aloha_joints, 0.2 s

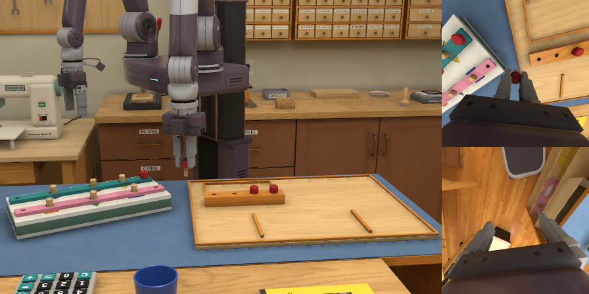R joints -12 9 42 115 0 14 12, 324 -132 167, 0 0 -100, 0 100 0, 94. L joints 48 21 43 102 -4 13 -9, 269 423 121, -1 1 -100, -58 81 1, 21. Torso joints 852. Base. Camera 925 1454 501, -57 -77 -27, -80 60 0
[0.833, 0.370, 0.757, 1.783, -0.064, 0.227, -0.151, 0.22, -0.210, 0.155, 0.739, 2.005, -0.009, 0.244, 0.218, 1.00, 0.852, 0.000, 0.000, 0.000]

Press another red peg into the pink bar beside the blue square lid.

[0.686, 0.399, 0.755, 1.761, 0.009, 0.222, -0.084, 0.01, -0.209, 0.155, 0.739, 2.005, -0.005, 0.244, 0.214, 1.00, 0.852, 0.000, 0.000, 0.000]
